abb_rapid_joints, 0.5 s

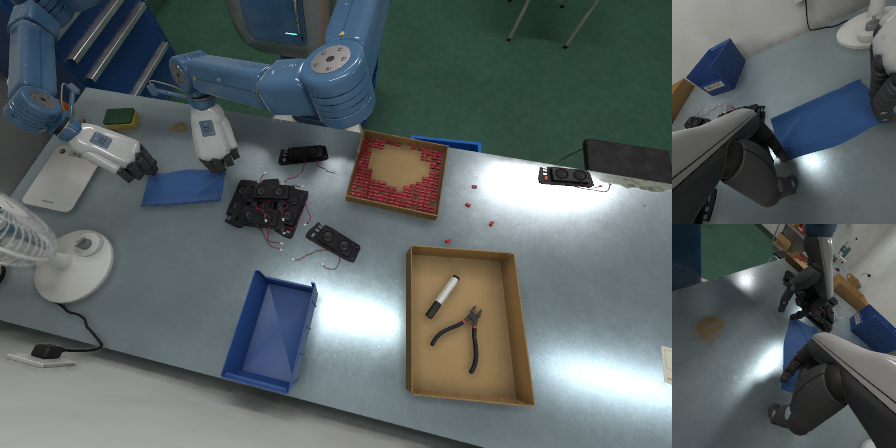R joints 54 68 -57 108 102 -75 -59, 596 -362 26, 1 -12 -99, -2 99 -12, 26, tips 21 33 177, 21 100 178, 9 61 105, -14 57 94, -30 56 85. L joints 96 6 -108 118 65 -89 142, 518 -138 25, -12 -18 -98, -89 -42 19, 14, tips 21 -41 177, 21 -90 178, 9 -62 106, -14 -57 94, -30 -56 84. Torso joints 236. Camera 964 366 830, -36 -10 -93, -22 98 -2
T_ROB_R: MoveAbsJ [53.5,68.3,-57.4,108.0,102.2,-75.2,-58.6], vmax, fine, tool0;
T_ROB_R: g_MoveTo 26.0;
T_ROB_R: Set_thumb [21.2,33.5,176.7];
T_ROB_R: Set_index [21.4,100.2,178.2];
T_ROB_R: Set_middle [9.2,61.4,105.3];
T_ROB_R: Set_ring [-13.8,56.9,93.7];
T_ROB_R: Set_little [-29.9,55.7,85.0];
T_ROB_L: MoveAbsJ [95.8,6.3,-107.5,117.6,65.5,-88.7,142.4], vmax, fine, tool0;
T_ROB_L: g_MoveTo 14.1;
T_ROB_L: Set_thumb [21.4,-40.8,176.6];
T_ROB_L: Set_index [21.5,-90.3,177.7];
T_ROB_L: Set_middle [9.1,-62.0,105.6];
T_ROB_L: Set_ring [-13.8,-57.2,93.8];
T_ROB_L: Set_little [-30.4,-55.8,84.3];
Set_torso [235.5];

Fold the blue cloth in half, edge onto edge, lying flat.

T_ROB_R: MoveAbsJ [53.5,68.4,-57.4,107.2,102.1,-75.7,-59.3], vmax, fine, tool0;
T_ROB_R: g_MoveTo 26.1;
T_ROB_R: Set_thumb [21.1,33.3,176.6];
T_ROB_R: Set_index [20.4,99.2,177.9];
T_ROB_R: Set_middle [9.1,61.5,105.5];
T_ROB_R: Set_little [-29.5,55.7,85.2];
T_ROB_L: MoveAbsJ [95.6,6.3,-107.6,117.4,65.6,-88.5,142.2], vmax, fine, tool0;
T_ROB_L: g_MoveTo 18.2;
T_ROB_L: Set_thumb [21.1,-41.0,176.7];
T_ROB_L: Set_index [19.5,-98.6,178.6];
T_ROB_L: Set_middle [8.9,-61.9,105.1];
T_ROB_L: Set_ring [-13.8,-57.3,93.9];
T_ROB_L: Set_little [-30.1,-55.8,84.3];
